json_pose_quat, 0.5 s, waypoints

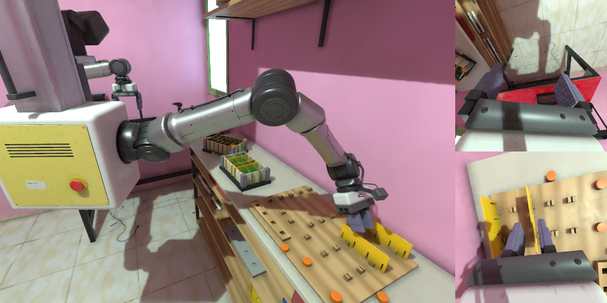R -91 -839 104, -52 -23 -82, -41 91 0, 26. L 449 12 336, 0 0 -100, 0 100 0, 94. Base. Camera -563 -456 557, 91 0 -41, 0 -100 -1
{"right": {"position": [-0.091, -0.839, 0.104], "rotation": [0.292, 0.198, -0.934, 0.064], "gripper": 0.026}, "left": {"position": [0.449, 0.012, 0.336], "rotation": [0.000, 0.000, -1.000, 0.000], "gripper": 0.094}, "base": [0.000, 0.000, 0.000]}

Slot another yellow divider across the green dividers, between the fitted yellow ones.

{"right": {"position": [-0.112, -0.847, 0.076], "rotation": [0.295, 0.200, -0.932, 0.063]}}
